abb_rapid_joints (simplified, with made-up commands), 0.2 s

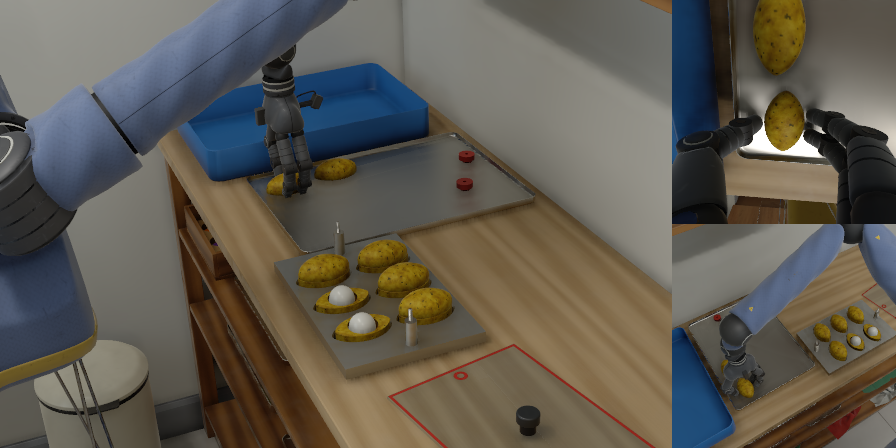R joints 115 5 -113 106 -64 18 -74, 647 153 26, 0 0 -100, -10 -99 0, 56, tips 0 -40 177, 15 38 178, -15 38 178. Torso joints 536. Base. Camera -161 -1623 958, 40 79 -47, 87 -48 -6
MoveAbsJ [115.2,4.6,-112.7,105.6,-63.6,18.5,-73.8], v10, fine, tool0;
g_MoveTo 55.5;
Set_thumb [0.0,-39.9,176.7];
Set_index [15.2,38.2,178.1];
Set_middle [-15.2,38.1,178.0];
Set_torso [536.5];
Set_base [0.0,0.0,0.0];

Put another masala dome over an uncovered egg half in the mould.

MoveAbsJ [115.2,4.6,-112.7,105.6,-63.5,18.4,-73.9], v10, fine, tool0;
g_MoveTo 46.7;
Set_thumb [0.0,-34.9,176.7];
Set_index [15.2,33.1,178.1];
Set_middle [-15.2,33.1,178.0];
Set_base [0.0,0.1,0.0];
